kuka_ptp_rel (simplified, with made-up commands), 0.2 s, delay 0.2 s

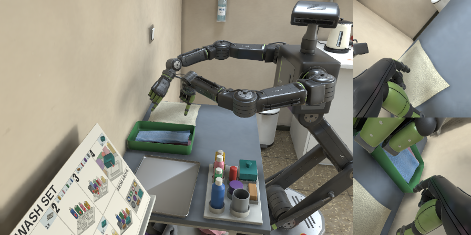R joints 90 23 -99 53 112 -40 -65, 702 -118 102, 44 -11 -89, 24 97 -1, 58, tips 15 -2 125, 15 98 126, 6 43 74, -10 40 66, -21 39 60. L joints 82 11 -82 66 105 -61 -59, 541 -73 103, 18 -6 -98, 23 97 -2, 70, tips 15 11 123, 15 -104 124, 6 -44 75, -10 -41 66, -22 -39 60. Torso joints 369. Base. Camera 685 1357 818, -5 -88 -47, -100 6 1

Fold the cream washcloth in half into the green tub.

R: PTP_REL {A1 -0.62, A2 2.27, A3 0.69, A4 1.47, A5 -0.12, A6 -0.10, A7 -1.09}
R: GRIP(69.1)
L: PTP_REL {A1 -0.37, A2 -2.09, A3 -0.29, A4 -0.86, A5 -1.01, A6 0.84, A7 1.14}
L: GRIP(70.7)
